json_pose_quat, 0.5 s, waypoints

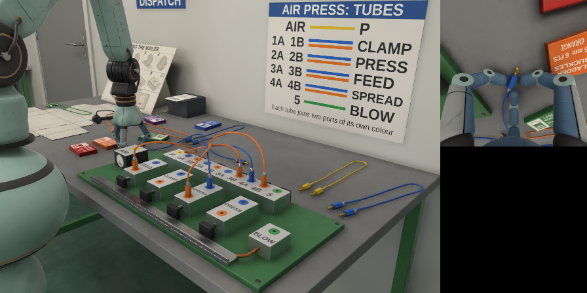R 393 73 -12, 0 -1 -100, 86 50 -1, 26, tips 0 -22 132, 18 11 132, -18 11 132. Base. Camera -382 -778 406, 78 52 -34, 55 -83 0
{"arm": {"position": [0.393, 0.073, -0.012], "rotation": [0.000, -0.498, -0.867, 0.003], "gripper": 0.026, "thumb": [0.000, -0.022, 0.132], "index": [0.018, 0.011, 0.132], "middle": [-0.018, 0.011, 0.132]}, "base": [0.000, 0.000, 0.000]}

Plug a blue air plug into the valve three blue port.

{"arm": {"position": [0.393, 0.073, 0.053], "gripper": 0.027, "middle": [-0.018, 0.012, 0.132]}}
